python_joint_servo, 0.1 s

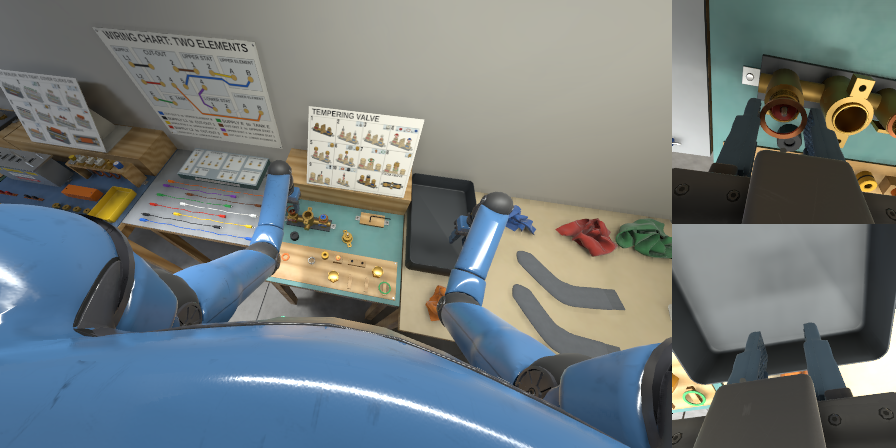R joints 18 20 87 0 -107 -18, 530 -361 141, 0 0 -100, 0 -100 0, 36. L joints 9 25 70 0 -95 -9, 579 297 93, 0 0 -100, 0 -100 0, 41. Torso joints 758. Base. Head 11 60. Camera 96 12 882, 49 9 -87, 19 -98 0
right.servo_j([0.312, 0.347, 1.516, 0.000, -1.866, -0.311])
right.gripper.move(0.036)
left.servo_j([0.162, 0.435, 1.227, 0.002, -1.662, -0.161])
left.gripper.move(0.041)
torso.move(0.758)
base.move(0.000, 0.000, 0.000)
head.move(0.188, 1.050)

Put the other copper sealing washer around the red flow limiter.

left.servo_j([0.160, 0.435, 1.219, 0.001, -1.653, -0.159])
left.gripper.move(0.038)
head.move(0.187, 1.050)
